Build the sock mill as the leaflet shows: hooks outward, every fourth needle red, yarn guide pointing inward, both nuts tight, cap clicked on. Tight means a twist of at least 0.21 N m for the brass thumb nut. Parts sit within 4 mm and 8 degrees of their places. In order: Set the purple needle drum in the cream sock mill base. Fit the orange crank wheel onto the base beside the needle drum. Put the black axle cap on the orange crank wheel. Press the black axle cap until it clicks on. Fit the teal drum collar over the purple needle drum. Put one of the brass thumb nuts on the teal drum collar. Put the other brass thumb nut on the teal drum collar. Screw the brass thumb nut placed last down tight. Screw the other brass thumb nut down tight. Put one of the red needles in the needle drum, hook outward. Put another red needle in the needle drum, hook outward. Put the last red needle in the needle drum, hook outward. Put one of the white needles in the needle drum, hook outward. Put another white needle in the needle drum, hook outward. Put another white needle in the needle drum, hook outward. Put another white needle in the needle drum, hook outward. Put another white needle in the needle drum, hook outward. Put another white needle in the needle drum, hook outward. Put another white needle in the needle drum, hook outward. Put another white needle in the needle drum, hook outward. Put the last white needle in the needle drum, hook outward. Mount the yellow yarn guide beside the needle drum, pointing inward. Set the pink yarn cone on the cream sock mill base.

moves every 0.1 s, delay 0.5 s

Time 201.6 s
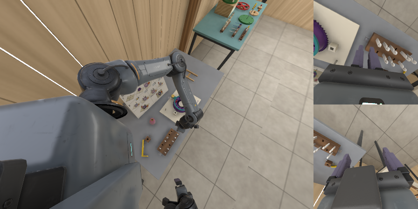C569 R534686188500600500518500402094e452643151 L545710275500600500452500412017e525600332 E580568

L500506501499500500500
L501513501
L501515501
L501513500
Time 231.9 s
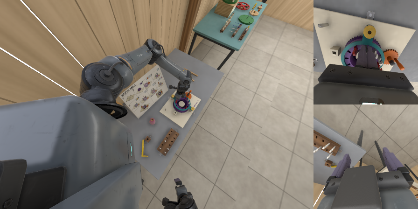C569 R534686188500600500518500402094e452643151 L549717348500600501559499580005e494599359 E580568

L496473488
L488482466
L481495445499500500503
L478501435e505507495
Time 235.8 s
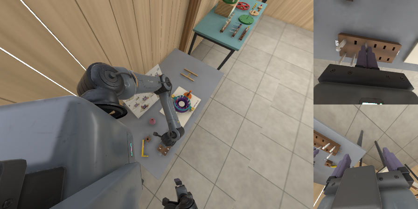C569 R534686188500600500518500402094e452643151 L519721257500600500560500580006e508625327 E580568

L536485551
L538487553
L539487553
L539487553
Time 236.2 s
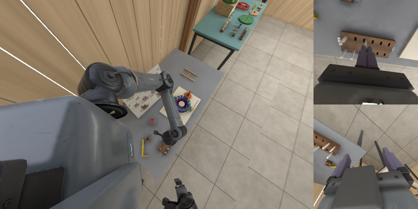C569 R534686188500600500518500402094e452643152 L522710261501600499560500580006e510618333 E580568

L538487553
L538487553e499478513
L539487553
L539487553
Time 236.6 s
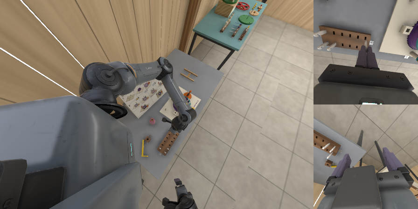C569 R534686188500600500518500402094e452643152 L538703283500600500560500580005e506607347 E580568

L537490551
L531503543
L523517532
L512526517
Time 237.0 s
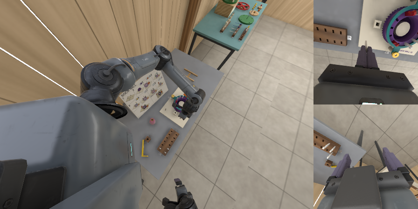C569 R534686188500600500518500402094e452643151 L555697307500600500560500580005e505598353 E580568

L504527506
L500517501
L500505499
hold
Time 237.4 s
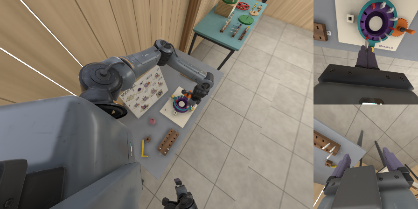C569 R534686188500600500518500402094e452643151 L570696328500600499560501580005e509596351 E580568

hold
hold
hold
L500504500500499500500
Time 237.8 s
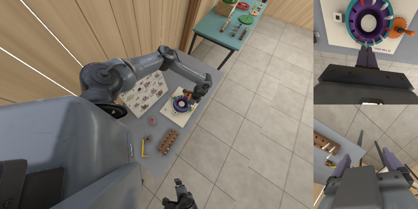C569 R534686188500600500518500402094e452643151 L572704331500600500560500580005e510599348 E580568

L499508500501498500500
L499509500
L500509500
L500513500
L500518500
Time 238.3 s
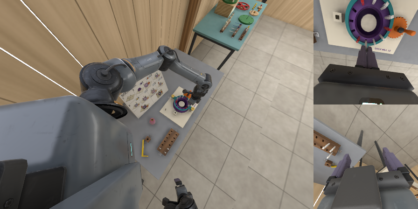C569 R534686188500600500518500402094e452643151 L572705331500600500560500580005e510600348 E580568

L500519500
L500517500
L500510500
L499504500
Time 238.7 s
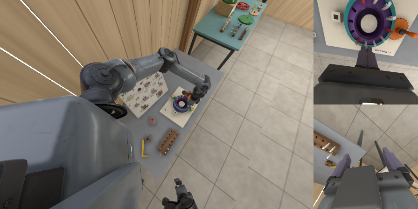C569 R534686188500600500518500402094e452643151 L572709331500600501559499581006e511602346 E580568

hold
hold
hold
hold
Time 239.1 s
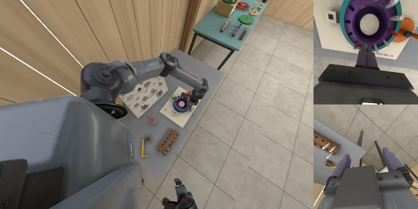C569 R534686188500600500518500402094e452643151 L572717331500600501559499581005e512606343 E580568

hold
L500500500500500500510
L500500500500500500509
hold
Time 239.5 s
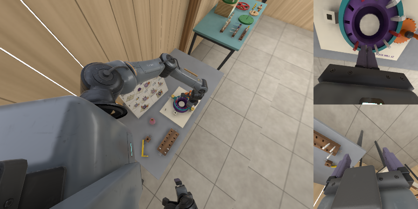C569 R534686188500600500518500402094e452643151 L572717331501600500559499581005e512606343 E580568

hold
hold
hold
L500492499
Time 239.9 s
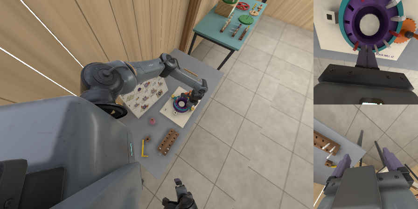C569 R534686188500600500518500402094e452643151 L572717331501600500559499581005e512606343 E580568

L499479498e498487511
L493476486
L482485467
L473496451
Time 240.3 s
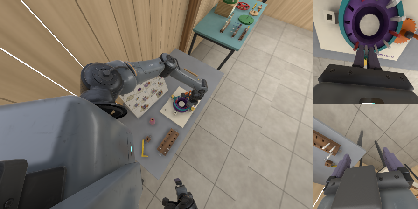C569 R534686188500600500518500402094e452643151 L572717331501600501559499581014e512606343 E580568

L470500446499500501500
L471501447499500501503
L470502447
L470503445500500500500e505512488
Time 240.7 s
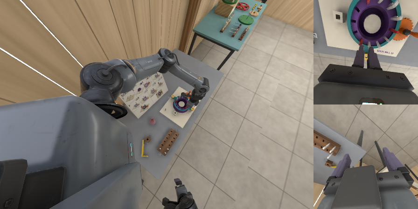C569 R534686188500600500518500402094e452643151 L568709324501600501559499581014e509602348 E580568

L471503446
L471502446
L470502446
L470502447
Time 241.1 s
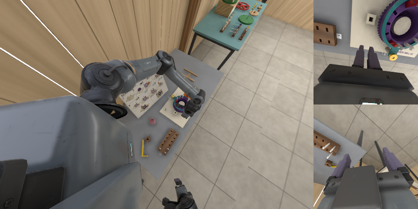C569 R534686188500600500518500402094e452643151 L555709300500600500559500581014e507607346 E580568

L471502446
L471502446e511518464
L471502446e518510461
L475506455e515507464
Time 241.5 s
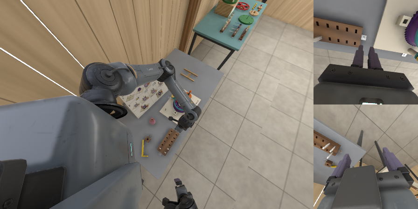C569 R534686188500600500518500402094e452643151 L542710276500600500559500581017e511614337 E580568

L483511469e506509473
L490511483500501501500
L496506493
hold
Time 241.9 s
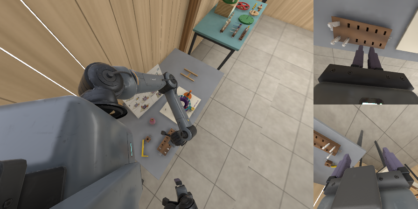C569 R534686188500600500518500402094e452643151 L529711252500600500559500581017e516621321 E580568

L500500501
hold
L500507500
L500519500
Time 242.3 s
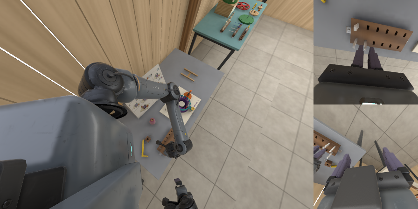C569 R534686188500600500518500402094e452643151 L524715242500600500559500580017e518624313 E580568

L500520501499501499500
L500510500
L501502500500500500500
hold
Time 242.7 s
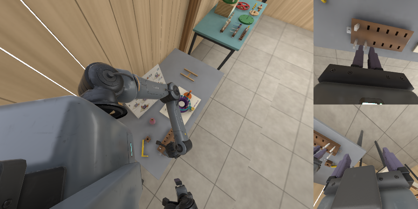C569 R534686188500600500518500402094e452643151 L524716242500600500559500580017e518624313 E580568

L500500500500500500483
hold
hold
hold
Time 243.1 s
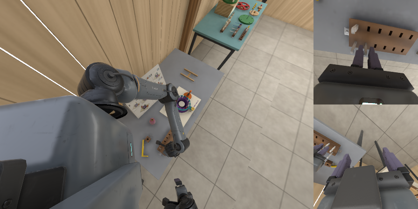C569 R534686188500600500518500402094e452643151 L524721242500600500560500580017e516626313 E580568

hold
hold
hold
hold
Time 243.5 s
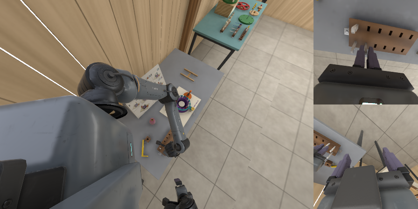C569 R534686188500600500518500402094e452643151 L524721242500600500560500580006e516626313 E580568

L500487500
L501474502500501500500
L504471514500509500500
L507475528500518500500e513472525
L511482544500528500500e513462536
L515490555500535501500e503463544
L515494559500538501500e489471546
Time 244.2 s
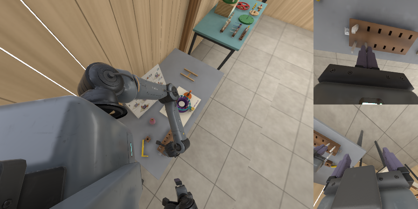C569 R534686188500600500518500402094e452643152 L524717242500600499560500580006e517624314 E580568

L514495559500539500500e482474544
L515495559500539500500
L516494559500539500500
L516494559500539500500
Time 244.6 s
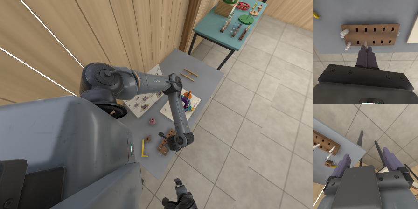C569 R534686188500600500518500402094e452643152 L528708257500600499583500555006e520610329 E580568

L515495559500540500500
L515495559500540499500e482474523
L515494559500539499500e484475519
L515494558500538500500
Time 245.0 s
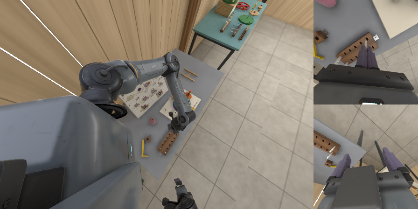C569 R534686188500600500518500402094e452643152 L534705284499600499600501500006e512598347 E580568

L515496556500537500500
L511503543501529500500
L507509528501520500500
L504507513500511500500
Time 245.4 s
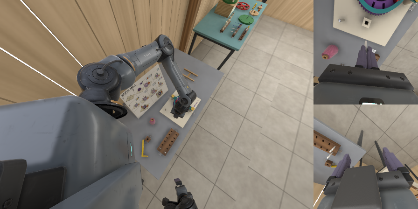C569 R534686188500600500518500402094e452643152 L541703310500600500582500443006e504587358 E580568

L501503504
hold
hold
hold
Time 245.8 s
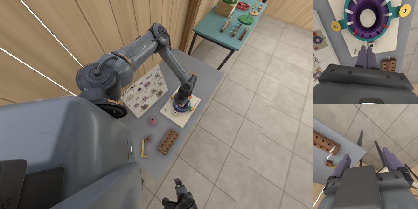C569 R534686188500600500518500402094e452643151 L546703332499600500546501411006e501583361 E580568

hold
L500504500
L501510500
L500517500
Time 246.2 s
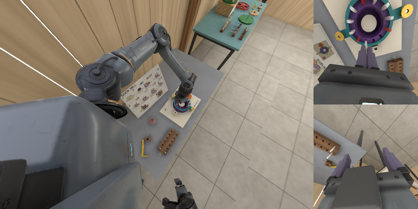C569 R534686188500600500518500402094e452643151 L547704334499600500541500409006e501583361 E580568

L500521500500500499500
L500522500
L500520500
L500512500
hold
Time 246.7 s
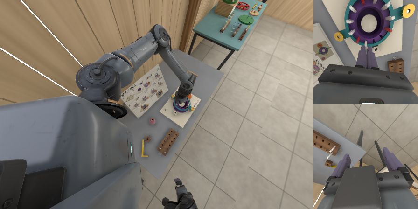C569 R534686188500600500518500402094e452643151 L547707334499600500541500409006e502585359 E580568

hold
hold
hold
L500500500500500500510
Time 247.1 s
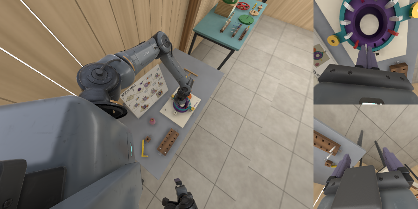C569 R534686188500600500518500402094e452643151 L547716334500600500541500409005e504590357 E580568

L500500500500500500509
hold
hold
hold
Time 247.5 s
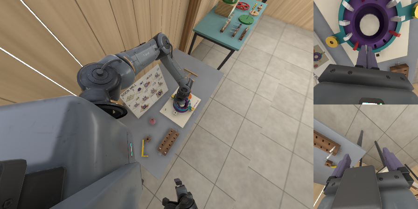C569 R534686188500600500518500402094e452643151 L547716334500600500541500409005e504590357 E580568

hold
L500497499
L500486498499499500500e499489504
L498475495500496500500
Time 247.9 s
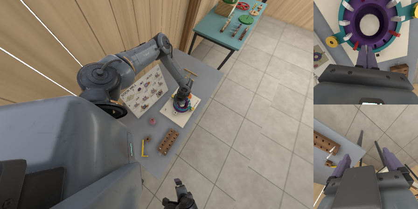C569 R534686188500600500518500402094e452643151 L547716334500600500541500409009e504590357 E580568

L490479478500484500500
L481491457500472501500
L476499446500466501500
L477501444500464500503
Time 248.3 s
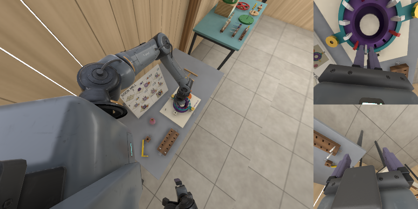C569 R534686188500600500518500402094e452643152 L547715334500600500541500409014e503588358 E580568

L477502444500463500500
L477503444500463500500e513522483
L477503444500463500500e515523480
L476502445500462500500e514526476
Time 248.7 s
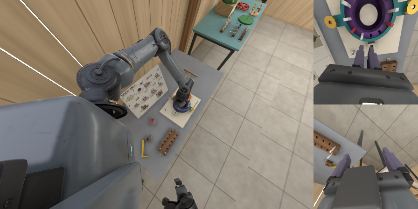C569 R534686188500600500518500402094e452643151 L542708321500600500566500425014e502589358 E580568

L476502445500462500500
L476503444500463500500
L476503444500463501500
L477502445500463501500
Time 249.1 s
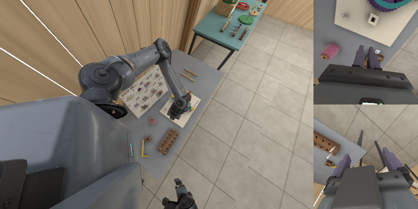C569 R534686188500600500518500402094e452643151 L531709296500600500596500472017e507599351 E580568

L477502445500463500500e507531455
L478504448500465500500e509524454
L483509460500473500500e509515461
L489512475500482500500e503511474
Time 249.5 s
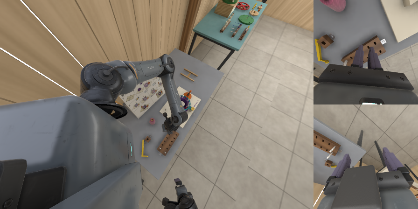C569 R534686188500600500518500402094e452643151 L521710271500600500596500528017e512613337 E580568

L495508489500491500500
L498503497
hold
hold
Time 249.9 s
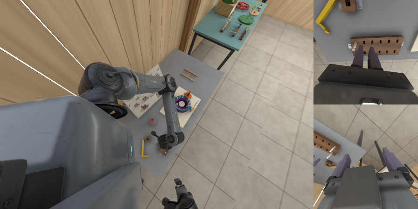C569 R534686188500600500518500402094e452643151 L511712248500600500569500573017e516624318 E580568

L500506500
L500513500
L500515500
L501513500
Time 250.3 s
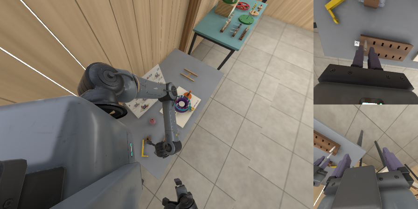C569 R534686188500600500518500402094e452643151 L509715243500600500560500580017e515626314 E580568

L500508500
hold
hold
L500500500500500500483
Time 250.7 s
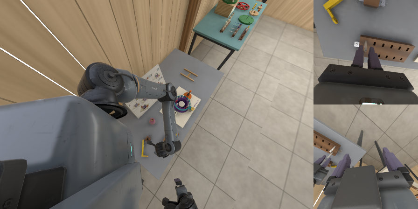C569 R534686188500600500518500402094e452643151 L509718243500600500560500580017e514627314 E580568

hold
hold
hold
hold
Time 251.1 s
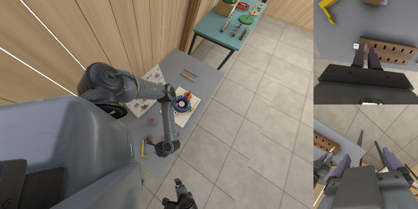C569 R534686188500600500518500402094e452643151 L509721243500600500560500580017e513627314 E580568

hold
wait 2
L501487500
L502475503499501500500
L510474516500506500500
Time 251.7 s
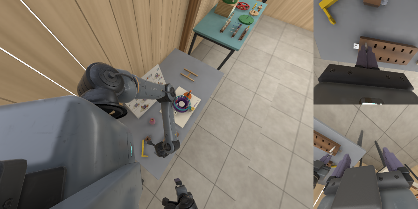C569 R534686188500600500518500402094e452643151 L509721243500600500560500580006e513627314 E580568

L519480532501511500500e509477528
L527486543500515500500e505471538
L531491550500518500500e498469543
L531493552500519500500e494470541
L531493551500519500500e492471537
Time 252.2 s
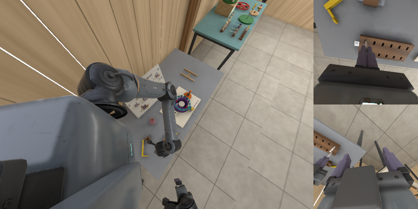C569 R534686188500600500518500402094e452643152 L511713246500600500563500578005e515624318 E580568

L532494552500519500500e490472533
L532494552500519500500e489472529
L531493552500519500500
L532493552500519500500
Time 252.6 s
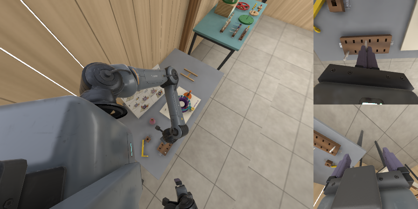C569 R534686188500600500518500402094e452643152 L523708267500600500581500559005e515611335 E580568

L532494551500519500500
L532493552500519499500
L532493551500519499500
L530495548501518500500
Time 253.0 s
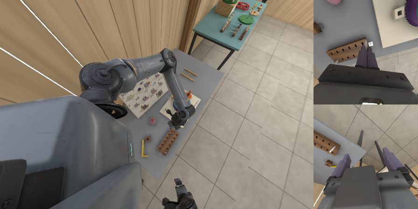C569 R534686188500600500518500402094e452643152 L537705290500600500594500533005e510599349 E580568

L523502538501514500500e505491500
L515509525500509500500
L507507512500505499500
hold
